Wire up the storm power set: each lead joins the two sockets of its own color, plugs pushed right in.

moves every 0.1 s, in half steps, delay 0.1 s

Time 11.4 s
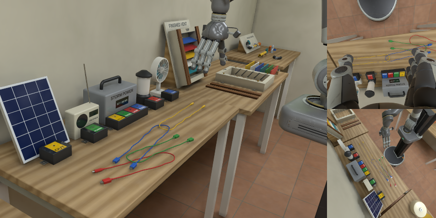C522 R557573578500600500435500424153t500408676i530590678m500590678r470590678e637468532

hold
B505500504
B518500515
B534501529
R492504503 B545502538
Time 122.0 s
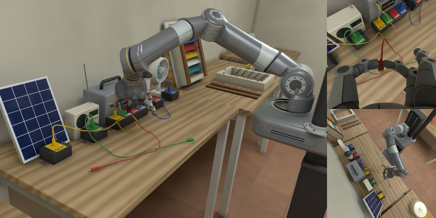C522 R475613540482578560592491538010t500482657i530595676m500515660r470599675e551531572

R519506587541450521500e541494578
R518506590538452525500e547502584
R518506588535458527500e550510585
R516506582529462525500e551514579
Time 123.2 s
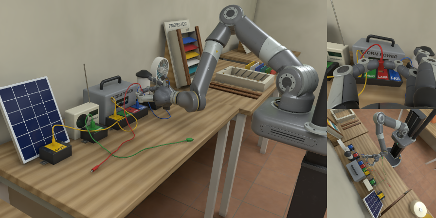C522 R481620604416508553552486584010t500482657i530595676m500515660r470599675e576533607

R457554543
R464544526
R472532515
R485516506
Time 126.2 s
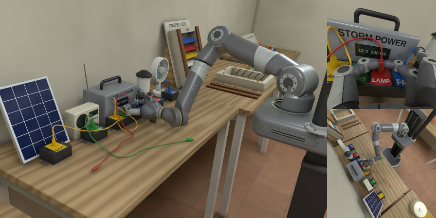C522 R469640614416506555554487583010t500482657i530594676m500515660r470599675e568552608

hold
R501522502
hold
hold
R500510500498502501500t500522486i500503499m500464473r500502499
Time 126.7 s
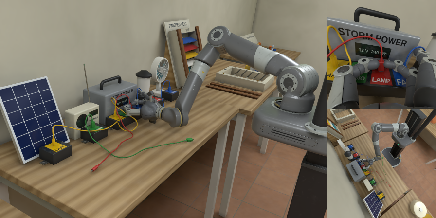C522 R469641614416507555553486583010t500482657i530594676m500515660r470599675e568552608

R500500500t500512493i500514493m500479486r500505497
R500498500t500499499i500526484m500498497r500515491
R500496500497500504500t500495501i500522486m500506500r500524483
R504482500490494510500t500494501i500516489m500507500r500521484
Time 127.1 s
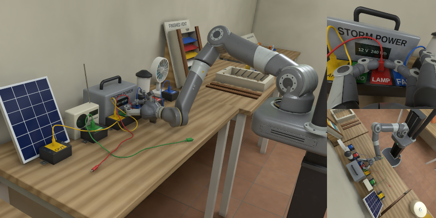C522 R469641614417507555554486583012t500481657i530611667m500516660r470607670e568552608

R510468502483490516500t500495501i500509492m500506500r500517486
R508474502489492513500t500497501m500503500r500507494
Rt500499500m500500501r500502498
Rm500499500
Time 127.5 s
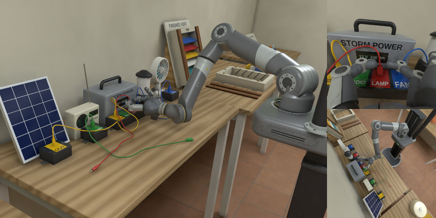C522 R470636614414504550550497587023t500476658i530624657m500522660r470626655e572549611

Rt500506500m500496500
Rm500494499
Rt500505500m500495500
Rt500503500m500495500
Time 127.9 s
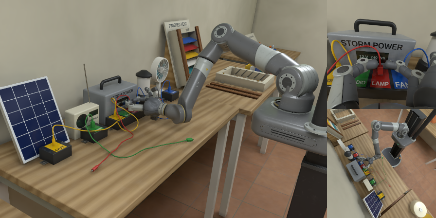C522 R470636614414504550550497587014t500481658i530624657m500517660r470625656e572549611

Rt500503500m500495500
Rm500495500r500500501
Rt500504500m500495500
Rt500504500m500495500
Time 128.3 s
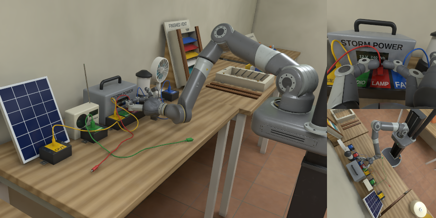C522 R470636614414504550550497587006t500483658i530624657m500512660r470625656e572549611

Rt500504500m500495500
Rt500504500m500496500
Rt500505500
Rt500500499m500499499
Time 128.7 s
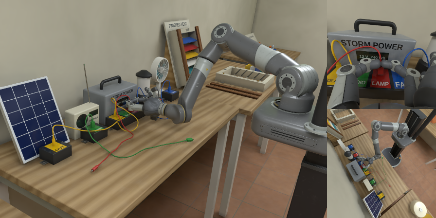C522 R470636614414504550550497587000t500487659i530624657m500508661r470625657e572549611

R501502502t500508494i500499502m500485490r500496503
R502510504t500518487i500496503m500471478r500493506
R502518504t500524481i500493506m500463468r500493506
R504522503t500524482i500491507m500464468r500492506
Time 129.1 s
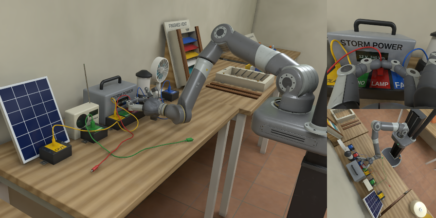C522 R470637615413503550550497587000t500488658i530620661m500507660r470619661e572551611

R504524503t500523483i500491507m500466470r500492506
R504526503t500521485m500468473r500492506
R503528501t500519487m500470477r500492505
Rt500517488m500473479r500492505e495512498
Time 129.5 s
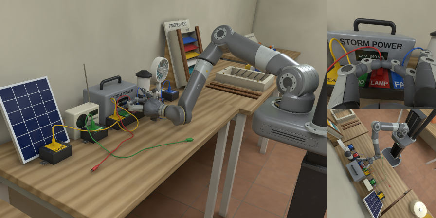C522 R470637615413502550550497587000t500488658i530609670m500507661r470610668e572552612

Rt500515490i500503498m500475483
Rt500513492i500504497m500478486
Rt500511493i500505496m500482488r500500499
R501524502t500510494i500505496m500484490r500502499
R501512502t500505496i500508494m500490493r500507496
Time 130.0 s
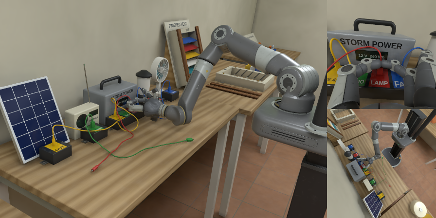C522 R471637615413502550550497587000t500488658i530610669m500507661r470605671e572551611

R500500500t500496498m500503497r500514491
R500498500t500490499i500515488m500512499r500515489
R499498498t500489500i500510491m500514500r500513489
R499496498507500496500i500508493m500512501r500508493
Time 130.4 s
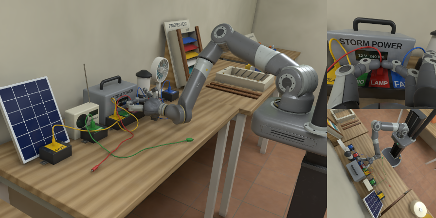C522 R471637615414504550550497587011t500481657i530621661m500515659r470621660e572550611

R504496498512500493500t500496501m500506501
R525496487509500495500t500499500i500505496m500502500
R548492472i500503498e514492509
R570488458e522492516
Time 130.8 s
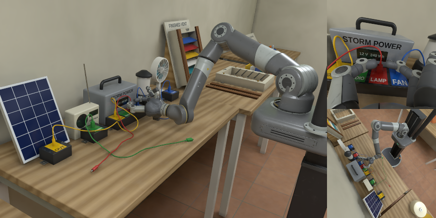C522 R476636612414505550550490586021t500477658i530625657m500521660r470625657e573548611

R581480448499502498500t500496500m500503500e527490517
R578458438494504492500
R563432430489506483500m500503500
R527416431484514474500
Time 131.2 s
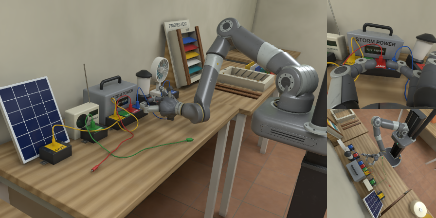C522 R492627599416513552551491585026t500474658i530624658m500524660r470625657e580538612

R493414436479520468500
R472434431475524466500
R468456424473526467500
R467472420471526468500
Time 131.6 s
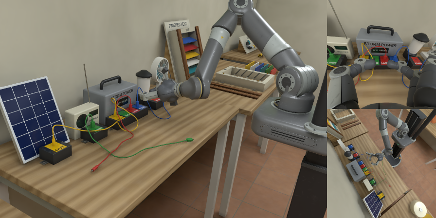C522 R489613585432541560563491577028t500474658i530624658m500524660r470625657e581515596

R464482420470528469500e468478444
R463490418465530469500e458500455
R462496416460534467500e450514457
R461496414456538469500e443524458
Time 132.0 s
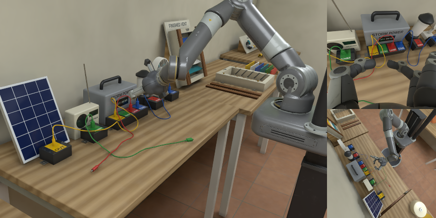C522 R483611569455566560575493565028t500474658i530624658m500524660r470625657e575512587

R462496416455540472500e441534461
R463498418455540474500e442542463
R463500418452540478500e445544466
R464498415452540482500e450546466
